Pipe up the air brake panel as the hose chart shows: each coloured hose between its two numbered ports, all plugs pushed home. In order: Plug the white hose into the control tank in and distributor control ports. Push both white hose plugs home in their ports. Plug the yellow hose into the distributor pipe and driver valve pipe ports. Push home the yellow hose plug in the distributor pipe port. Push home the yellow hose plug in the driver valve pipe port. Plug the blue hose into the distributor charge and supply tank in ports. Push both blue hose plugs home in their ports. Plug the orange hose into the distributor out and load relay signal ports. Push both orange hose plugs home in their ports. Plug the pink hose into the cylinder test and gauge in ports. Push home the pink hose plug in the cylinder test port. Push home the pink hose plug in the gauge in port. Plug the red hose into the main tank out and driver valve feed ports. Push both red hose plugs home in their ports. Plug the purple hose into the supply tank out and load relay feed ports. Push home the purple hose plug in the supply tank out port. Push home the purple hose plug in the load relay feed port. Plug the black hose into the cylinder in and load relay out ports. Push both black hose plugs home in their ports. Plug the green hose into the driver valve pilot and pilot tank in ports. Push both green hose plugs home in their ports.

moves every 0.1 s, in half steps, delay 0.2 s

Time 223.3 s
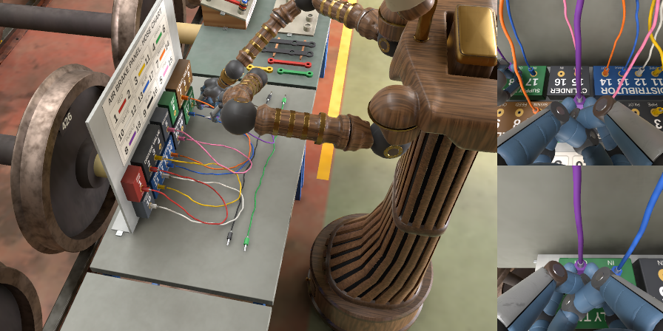C550 R431907684444582511429460442000t500528634i471502600m504516675r485496674e549792716 L455867622444582512542541419000t500472634i471498600m504484675r485504674e485763520

R484496501
R486496503
R489496504
R492496502
R496494499
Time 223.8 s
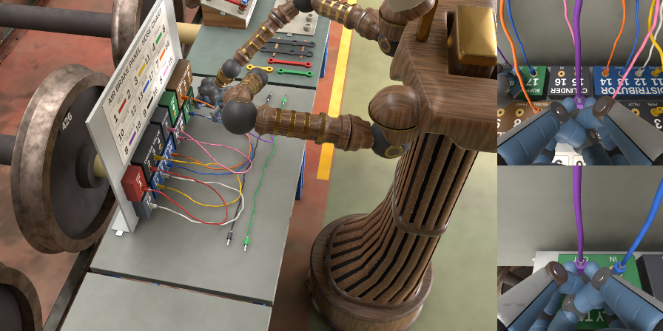C550 R427907685444582511429460442000t500528634i471502600m507514673r488494673e547792715 L455866622444582512542541419000t500472634i470498601m504484675r485504674e485763520

R495494497
R497498497
R497500497
R498502498
R500500500
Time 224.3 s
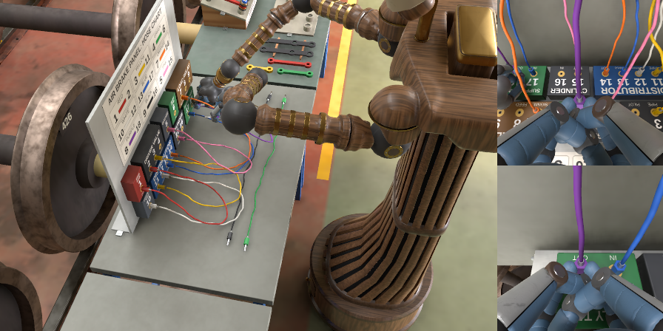C550 R427907685444582511429460442000t500528634i471502601m507514673r488494672e546792714 L455866622444582512542541419000t500472634i471498601m504484675r485504674e485763520

R502498500
R504498499
R507498496500500502500
R509498496
Re495498495
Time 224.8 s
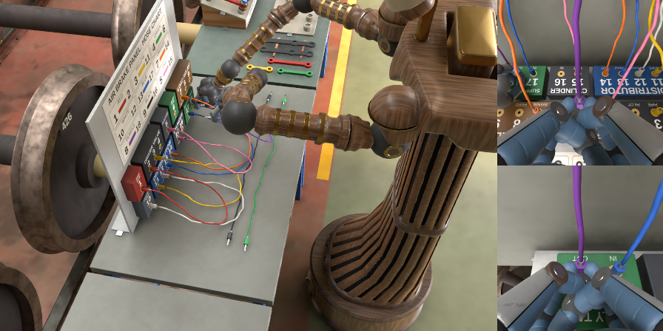C550 R427907685444582511429459442000t500528634i471502601m506514673r487494673e547792714 L455867622444582512542541419000t500472635i470498600m504484675r485504674e485763520

hold
hold
hold
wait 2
R503496497
hold
